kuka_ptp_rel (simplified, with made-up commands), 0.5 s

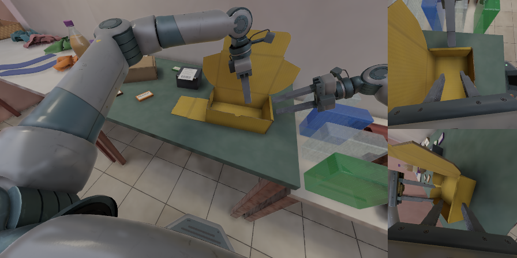R joints 82 52 -79 88 134 -66 21, 647 -180 101, -3 83 -56, 8 -56 -83, 58. L joints 100 19 -88 87 106 -74 -15, 643 -51 125, 3 -38 -92, -99 -13 2, 48. Torso joints 586. Base. Head 17 49. Camera 129 19 464, 62 20 -76, 30 -96 0

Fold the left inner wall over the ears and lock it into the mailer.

R: PTP_REL {A1 6.11, A2 -9.43, A3 0.17, A4 -0.59, A5 -10.69, A6 -9.56, A7 -23.53}
R: GRIP(60.8)
L: PTP_REL {A1 4.73, A2 12.34, A3 -5.04, A4 7.37, A5 0.88, A6 -7.76, A7 19.02}
L: GRIP(54.7)
